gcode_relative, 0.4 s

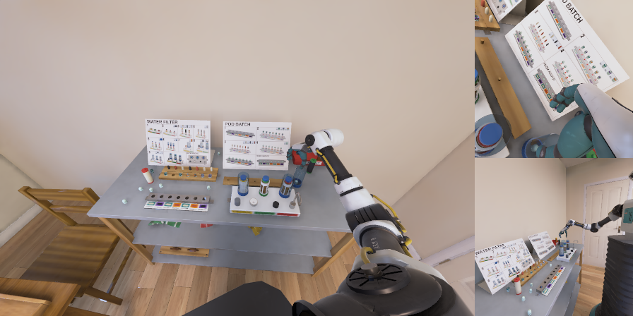R 510 -529 196, 0 -1 -100, 99 11 -1, 64, tips 15 7 124, 24 86 126, 6 86 126, -10 40 62, -22 39 57. Base. Head -22 40. Camera 70 -39 723, 71 -29 -64, -38 -93 0

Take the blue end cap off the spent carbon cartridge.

G91 G1 X-1.3 Y90.1 Z0.2 A0.0 B0.0 C0.0 S62.8
M100 (thumb) 0.0 0.9 0.0
M100 (ring) 0.0 0.0 2.3
M100 (little) 0.7 -0.1 1.6
